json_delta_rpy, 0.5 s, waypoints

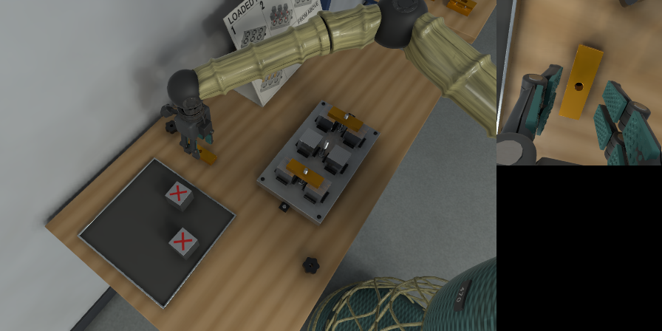R 875 -69 32, -1 0 -100, -1 -100 0, 49. Base. Camera 497 288 855, 24 -40 -88, -84 -55 2

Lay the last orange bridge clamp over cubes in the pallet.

{"arm": {"position": {"x": -0.3, "y": 0.1, "z": -33.5}, "rotation": {"roll": 0.2, "pitch": -0.4, "yaw": 0.2}}, "base": {"forward": 0.1, "left": 0.0, "turn_left": 0.0}}
